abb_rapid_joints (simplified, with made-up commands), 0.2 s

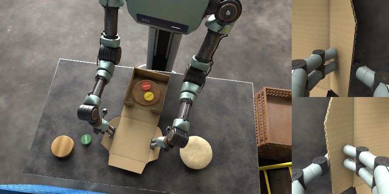R joints 27 -4 70 14 -90 -89, 583 -140 41, 10 30 -95, -3 95 29, 11, tips 0 -15 145, 12 13 147, -12 13 146. L joints 27 -6 70 12 -90 -88, 584 123 40, 10 -30 -95, 3 95 -30, 7, tips 0 11 144, 12 -13 147, -12 -13 147. Torso joints 780. Base. Camera 781 82 1172, -37 -7 -93, -26 96 3
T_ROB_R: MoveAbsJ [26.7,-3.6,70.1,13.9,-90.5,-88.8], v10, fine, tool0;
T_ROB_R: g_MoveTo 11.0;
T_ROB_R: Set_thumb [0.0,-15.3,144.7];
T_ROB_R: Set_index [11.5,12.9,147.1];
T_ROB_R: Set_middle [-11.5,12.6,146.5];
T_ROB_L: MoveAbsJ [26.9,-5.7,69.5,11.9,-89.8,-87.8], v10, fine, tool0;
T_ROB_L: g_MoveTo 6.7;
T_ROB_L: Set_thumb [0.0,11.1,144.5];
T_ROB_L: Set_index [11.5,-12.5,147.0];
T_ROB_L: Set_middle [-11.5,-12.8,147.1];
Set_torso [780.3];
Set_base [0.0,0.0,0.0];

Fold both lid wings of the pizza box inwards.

T_ROB_R: MoveAbsJ [26.8,-3.6,70.1,13.5,-90.5,-88.8], v10, fine, tool0;
T_ROB_R: g_MoveTo 0.0;
T_ROB_R: Set_thumb [0.0,-5.3,140.7];
T_ROB_R: Set_index [11.5,-0.6,142.1];
T_ROB_R: Set_middle [-11.5,1.1,141.5];
T_ROB_L: MoveAbsJ [26.8,-5.8,69.7,11.5,-89.9,-87.8], v10, fine, tool0;
T_ROB_L: g_MoveTo 0.0;
T_ROB_L: Set_thumb [0.0,1.1,140.0];
T_ROB_L: Set_index [11.5,1.0,141.0];
T_ROB_L: Set_middle [-11.5,-2.3,143.1];
Set_base [-0.2,-0.1,0.0];
